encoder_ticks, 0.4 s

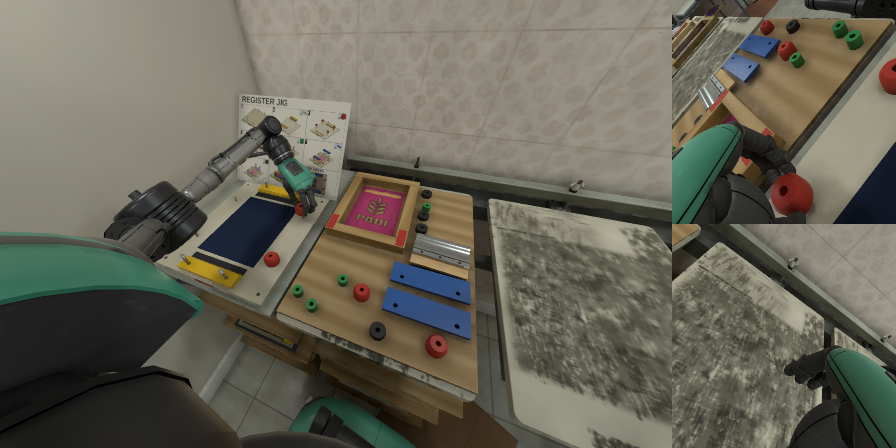R joints 13 42 15 126 43 -94 14, 448 -328 956, 1 -2 -100, 100 -1 1, 96, tips 15 -12 123, 21 106 124, 4 106 125, -13 107 122, -28 104 102. L joints 61 52 -39 57 95 -105 -102, 494 423 859, -1 0 -100, 21 98 -1, 30, tips 15 -24 124, 23 -70 126, 7 -69 125, -10 -43 56, -22 -41 51. Torso joints 229. Base. Head 30 38. Camera 120 71 1285, 60 38 -71, 49 -87 -5
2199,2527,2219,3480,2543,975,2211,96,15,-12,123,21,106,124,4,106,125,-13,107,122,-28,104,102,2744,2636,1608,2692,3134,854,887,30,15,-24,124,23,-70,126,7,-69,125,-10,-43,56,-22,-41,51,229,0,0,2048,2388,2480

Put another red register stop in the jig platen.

2199,2527,2219,3480,2543,975,2211,96,15,-12,123,21,106,124,4,106,125,-13,107,122,-28,104,102,2737,2636,1608,2697,3135,860,888,16,16,-41,120,22,-61,124,6,-62,123,-10,-43,56,-21,-41,52,229,0,0,2048,2388,2480
